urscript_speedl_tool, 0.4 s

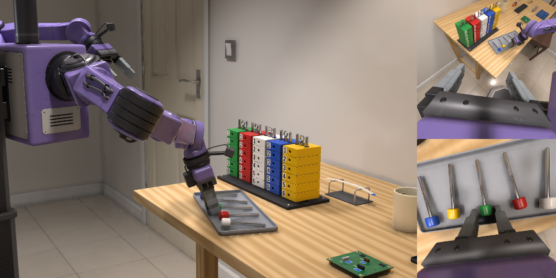R 10 464 1414, 29 95 7, 23 0 -97, 38. L -278 143 1776, 69 66 -31, -42 2 -91, 94. Camera 484, 0 19 98, 100 0 0

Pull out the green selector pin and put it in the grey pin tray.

speedl(in_tool([0.013, 0.001, -0.032, 0.00, 0.00, 0.00]), a=5) # right
rq_move(129) # right
speedl(in_tool([0.000, 0.000, 0.000, 0.00, 0.00, 0.00]), a=5) # left
rq_move(0) # left
